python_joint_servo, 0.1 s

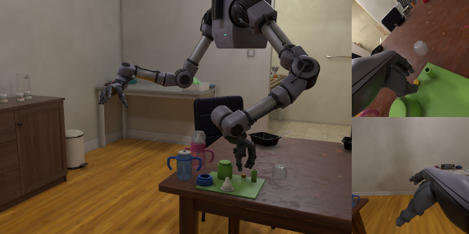R joints 23 6 81 72 -77 -28, 559 -88 233, -17 72 -68, 76 53 37, 96, tips 15 -12 123, 26 105 124, 5 106 125, -16 106 122, -40 102 103. L joints -29 44 90 -120 95 24, 113 386 49, 0 0 -100, 89 46 0, 32, tips 15 -23 124, 23 -70 125, 5 -70 125, -11 -40 66, -27 -38 60. Torso joints 638. Base. Camera 611 1514 475, -20 -96 -19, -98 20 0
right.servo_j([0.399, 0.099, 1.417, 1.260, -1.344, -0.491])
right.gripper.move(0.096)
right.move_thumb(0.015, -0.012, 0.123)
right.move_index(0.026, 0.105, 0.124)
right.move_middle(0.005, 0.106, 0.125)
right.move_ring(-0.016, 0.106, 0.122)
right.move_little(-0.040, 0.102, 0.103)
left.servo_j([-0.508, 0.760, 1.571, -2.100, 1.653, 0.415])
left.gripper.move(0.032)
left.move_thumb(0.015, -0.023, 0.124)
left.move_index(0.023, -0.070, 0.125)
left.move_middle(0.005, -0.070, 0.125)
left.move_ring(-0.011, -0.040, 0.066)
left.move_little(-0.027, -0.038, 0.060)
torso.move(0.638)
base.move(0.000, 0.000, 0.000)

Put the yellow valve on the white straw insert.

left.servo_j([-0.502, 0.751, 1.563, -2.109, 1.653, 0.410])
left.move_thumb(0.014, -0.023, 0.124)
left.move_middle(0.005, -0.071, 0.125)
